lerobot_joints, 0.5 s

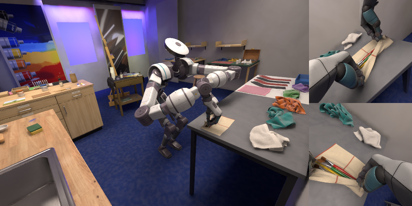R joints 87 52 -38 116 66 -100 39, 677 -254 856, -32 1 -95, 94 14 -32, 0, tips 18 57 150, 30 63 154, 4 65 155. L joints 122 27 -92 129 47 -92 94, 592 -79 821, 1 0 -100, -99 14 -1, 0, tips 20 -50 154, 30 -61 154, 6 -60 154. Torso joints 280. Base. Camera 1107 -1068 1407, -72 57 -41, 65 76 -8
{"right_j1.pos": 87.4, "right_j2.pos": 52.2, "right_j3.pos": -38.3, "right_j4.pos": 115.6, "right_j5.pos": 66.2, "right_j6.pos": -100.3, "right_j7.pos": 39.4, "right_grip.pos": 0, "right_thumb_x.pos": 17.9, "right_thumb_y.pos": 56.5, "right_thumb_z.pos": 150.4, "right_index_x.pos": 29.6, "right_index_y.pos": 62.6, "right_index_z.pos": 153.8, "right_middle_x.pos": 4.2, "right_middle_y.pos": 65.1, "right_middle_z.pos": 154.7, "left_j1.pos": 121.5, "left_j2.pos": 27.0, "left_j3.pos": -92.0, "left_j4.pos": 129.3, "left_j5.pos": 47.0, "left_j6.pos": -92.2, "left_j7.pos": 93.9, "left_grip.pos": 0, "left_thumb_x.pos": 20.3, "left_thumb_y.pos": -49.5, "left_thumb_z.pos": 153.8, "left_index_x.pos": 29.7, "left_index_y.pos": -61.0, "left_index_z.pos": 154.4, "left_middle_x.pos": 6.4, "left_middle_y.pos": -59.7, "left_middle_z.pos": 154.3, "t1.pos": 280.1, "forward.pos": 0.0, "left.pos": 0.0, "turn_left.pos": 0.0}

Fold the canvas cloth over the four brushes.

{"right_j1.pos": 87.5, "right_j2.pos": 52.2, "right_j3.pos": -38.4, "right_j4.pos": 115.5, "right_j5.pos": 66.2, "right_j6.pos": -100.2, "right_j7.pos": 39.3, "right_grip.pos": 0, "right_thumb_x.pos": 25.8, "right_thumb_y.pos": 83.2, "right_thumb_z.pos": 137.4, "right_index_x.pos": 28.7, "right_index_y.pos": 42.1, "right_index_z.pos": 143.6, "right_middle_x.pos": 6.8, "right_middle_y.pos": 52.9, "right_middle_z.pos": 148.5, "left_j1.pos": 121.9, "left_j2.pos": 27.0, "left_j3.pos": -92.8, "left_j4.pos": 128.8, "left_j5.pos": 46.7, "left_j6.pos": -91.5, "left_j7.pos": 93.9, "left_grip.pos": 0, "left_thumb_x.pos": 22.8, "left_thumb_y.pos": -69.6, "left_thumb_z.pos": 146.3, "left_index_x.pos": 28.9, "left_index_y.pos": -49.2, "left_index_z.pos": 149.6, "left_middle_x.pos": 6.3, "left_middle_y.pos": -55.0, "left_middle_z.pos": 151.9, "t1.pos": 280.0, "forward.pos": 0.0, "left.pos": 0.0, "turn_left.pos": 0.0}
